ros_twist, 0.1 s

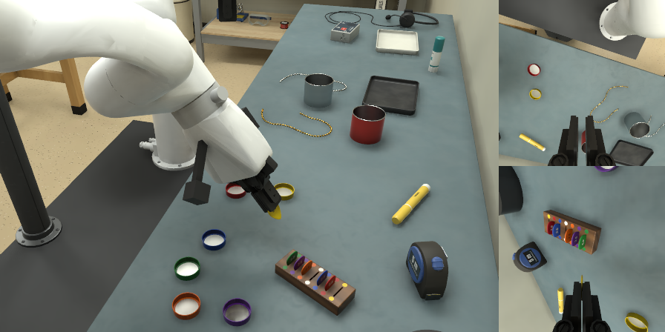R 379 -23 116, 58 -3 -81, -78 27 -57, 1. L 235 252 300, 0 0 -100, -30 95 0, 7. Camera 514 -540 552, -24 78 -58, 96 28 -1

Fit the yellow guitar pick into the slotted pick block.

right_twist: {linear: {x: 0.083, y: -0.041, z: 0.016}, angular: {x: 0.09, y: 0.33, z: -0.14}}
right_gripper: {position: 0.000}
left_twist: {linear: {x: 0.000, y: 0.000, z: 0.000}, angular: {x: 0.00, y: 0.00, z: 0.00}}
left_gripper: {position: 0.009}
